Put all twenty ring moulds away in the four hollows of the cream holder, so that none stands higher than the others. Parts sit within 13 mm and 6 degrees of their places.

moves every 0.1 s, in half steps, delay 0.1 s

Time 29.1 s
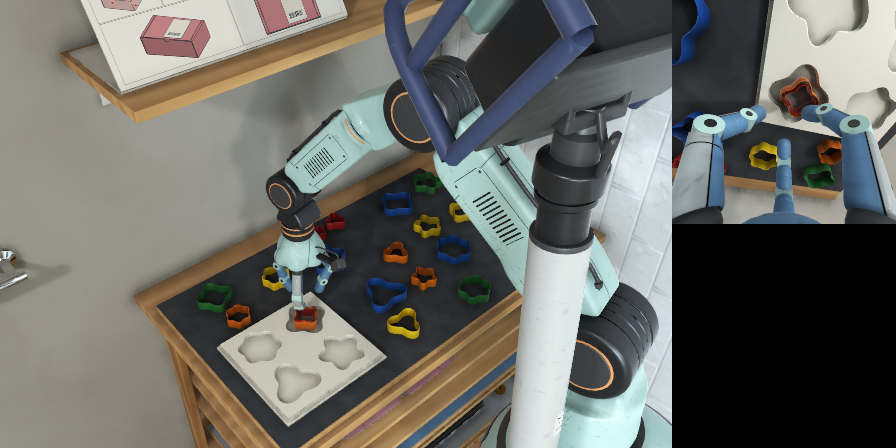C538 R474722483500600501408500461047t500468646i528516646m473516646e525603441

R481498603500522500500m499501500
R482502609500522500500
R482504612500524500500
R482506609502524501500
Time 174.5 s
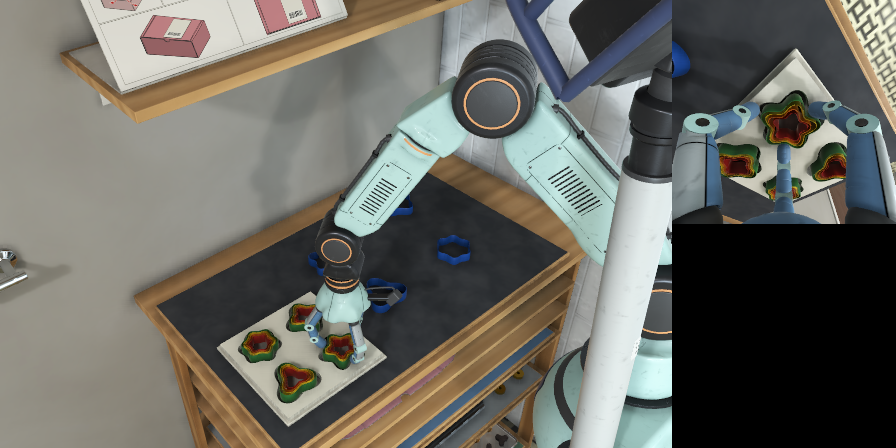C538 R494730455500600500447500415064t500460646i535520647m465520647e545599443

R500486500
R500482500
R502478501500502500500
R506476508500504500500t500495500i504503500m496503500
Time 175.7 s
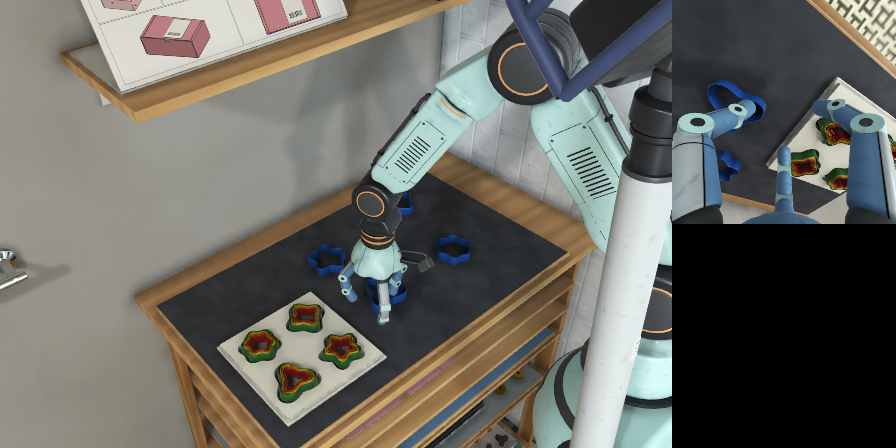C538 R511722475498600500422499437073t500455646i539522647m461523647e559591450

R571500580500538497500
R569500579501538498500
R569500579501538498500
R571500580500538500500
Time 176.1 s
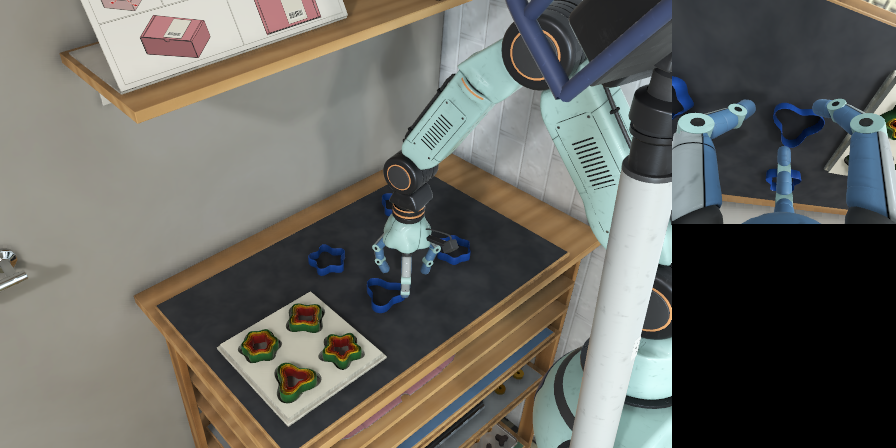C538 R527722492499600500408499461073t500455646i539522647m461523647e566590458

R569502582500536500500
R568504580501536498500
R566506576501536498500
R563508571501534498500
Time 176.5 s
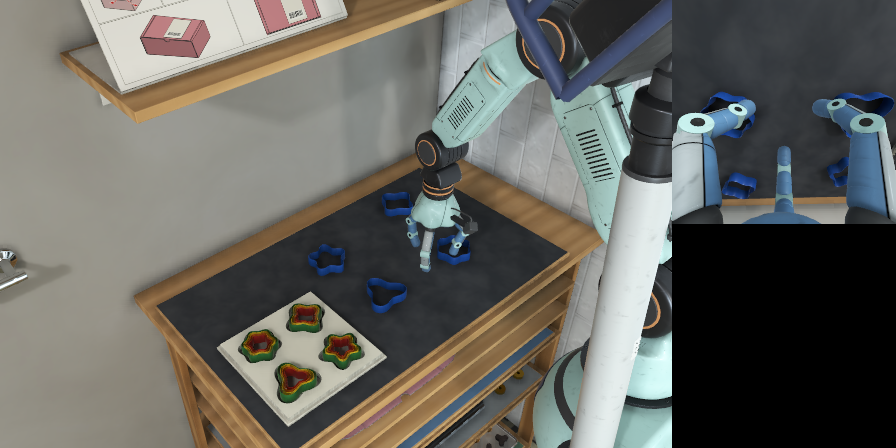C538 R542722510499600499401499488073t500455646i539522647m461523647e573592467

R552510559501528498500
R538510544501520498500
R522508527501512498500
R509504511
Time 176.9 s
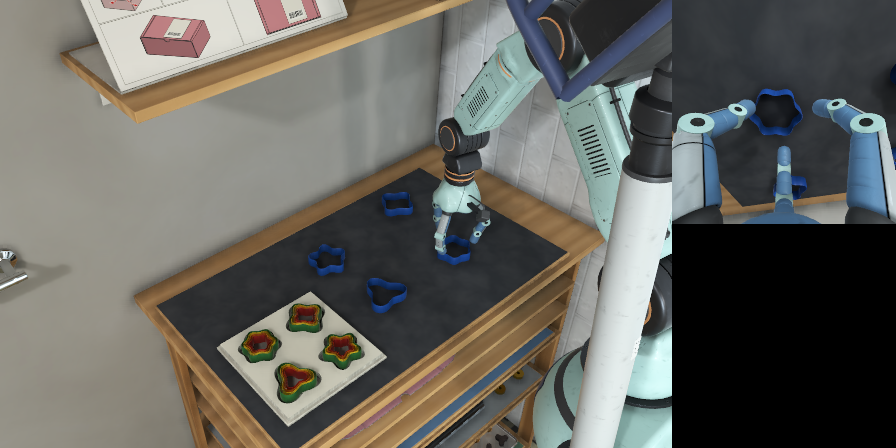C538 R554724522499600500400499509073t500455646i539522647m461523647e578594474

R503502503500502500500
hold
hold
hold
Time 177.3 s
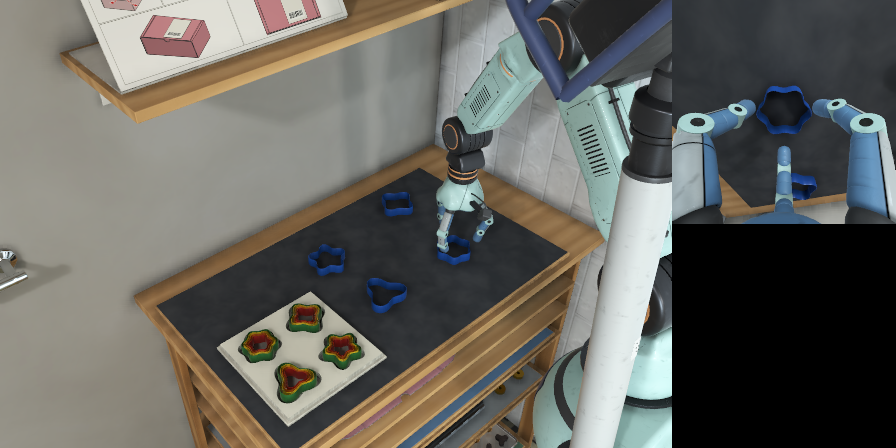C538 R555725524499600500401500512073t500455646i539522647m461523647e578595475

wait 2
R499502502501498498500
R499506502
R499510502
R500514500
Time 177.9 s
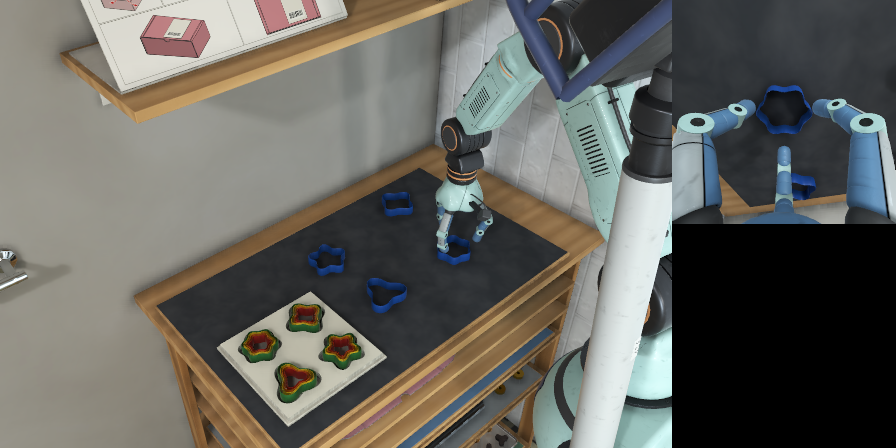C538 R555725524500600500401500511073t500455646i539522647m461523647e578595475

R500518500
R500520500
R500520500t500505500i496498500m504497500
R500516500
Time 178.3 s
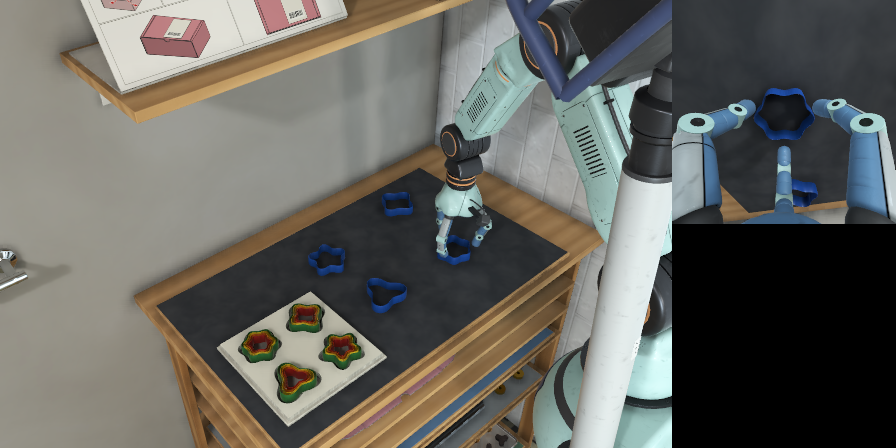C538 R555729524500600500401500511073t500455646i539522647m461523647e577597477

R500512500t500505500i496498500m504497500
R500508500t500505500i496497500m504498500
Rt500505500i496497500m505498500
Rt500501500i499499500m502499500
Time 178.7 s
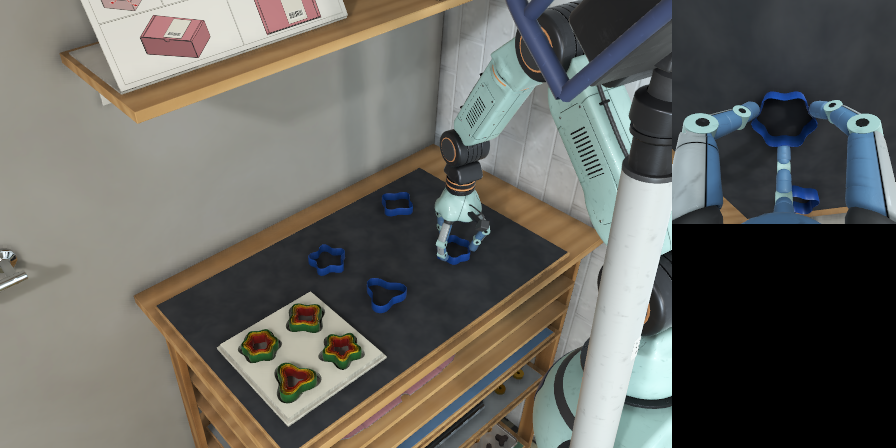C538 R555732524500600500401500511064t500461647i535520647m465520647e576599479

Rt500503499i495497499m505497499
hold
hold
R500496500
R500490500
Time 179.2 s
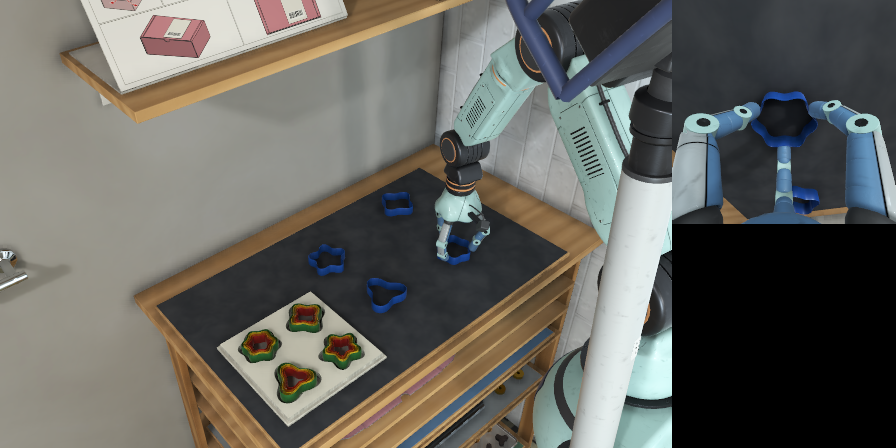C538 R555732524500600500401500511062t500461646i535520647m466520647e576599479

R500482500
R500476500
R498472499
R493470496500498500500
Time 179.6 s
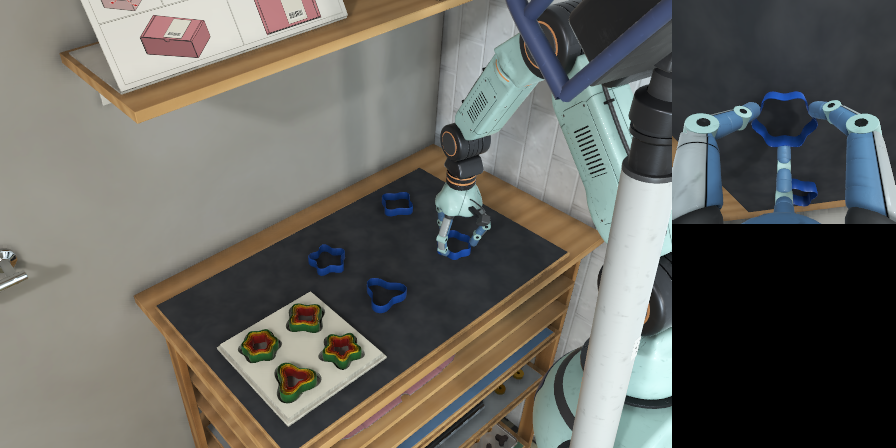C538 R555727524500600500401500511062t500461646i535520647m466520647e577597477

R478470486500494500500
R461474474500492500500
R442482460500486500500
R426488448500482500500
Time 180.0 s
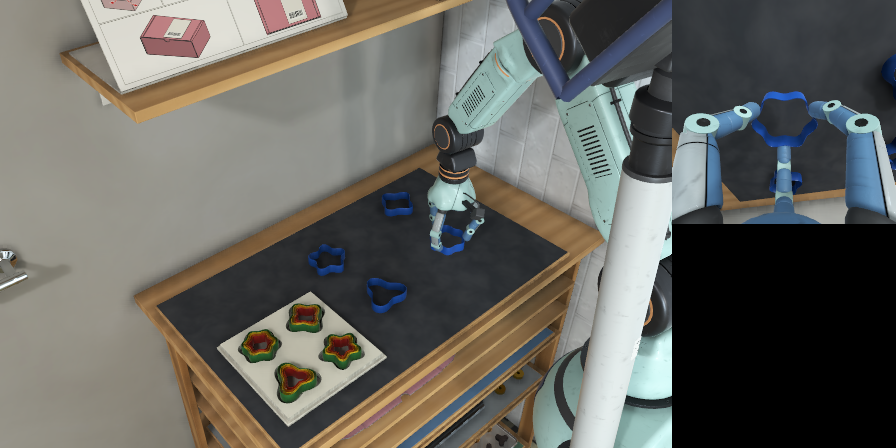C538 R549721520500600501400500506062t500461646i535520647m466520647e577594472

R415496439498480499500
R409498437498478499500
R406500437499478502500
R406500437499480502500
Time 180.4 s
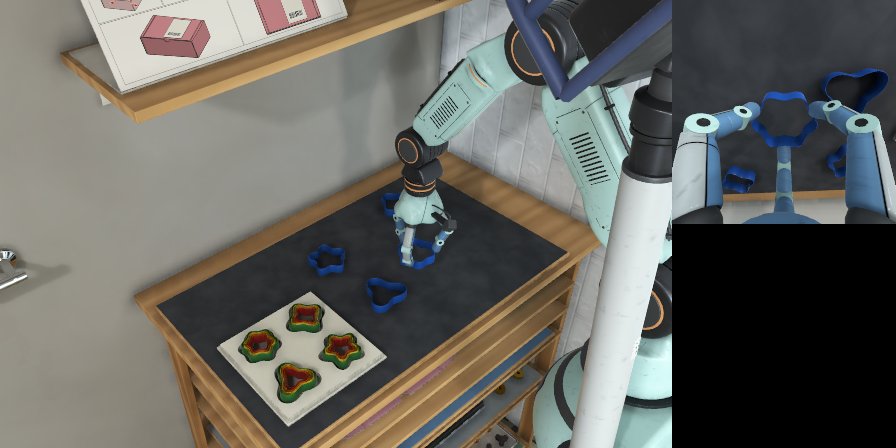C538 R530720507501600501400501491062t500461646i535520647m466520647e569593465

R408502435499478502500
R408502435499478502500
R408500435499478502500i495498499m504496499
R408500435499478502500
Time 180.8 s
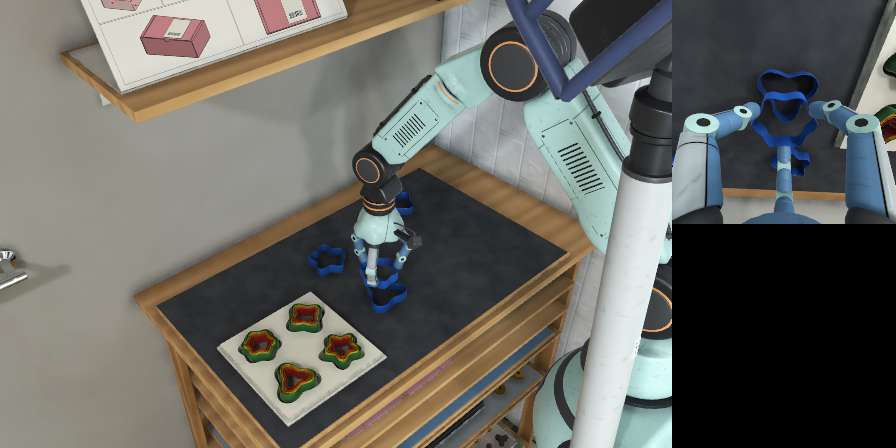C538 R510721493501600500403501475062t500461646i535520647m466520647e559595460

R406500437499478502500
R408502438500480500500
R408502438502478501500
R408502435500478503500
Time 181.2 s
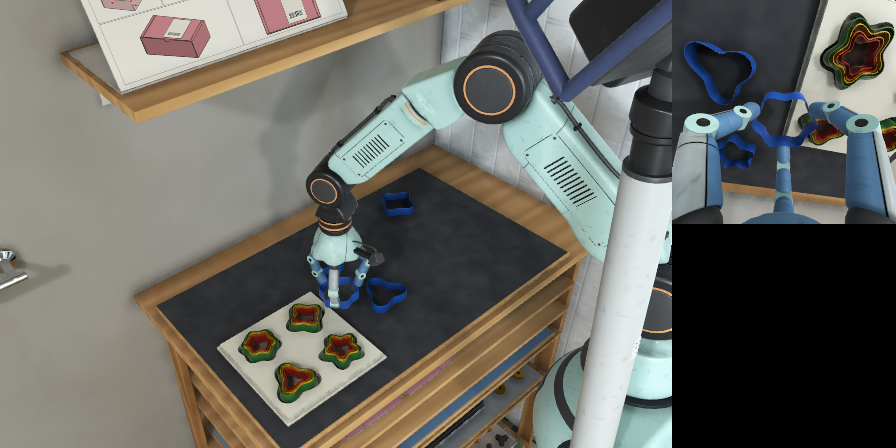C538 R489721480501600501409501460062t500461646i534520646m466519647e549600454

R408502435499478502500
R409504437499480502500
R411508438499480502500
R417510443499480502500
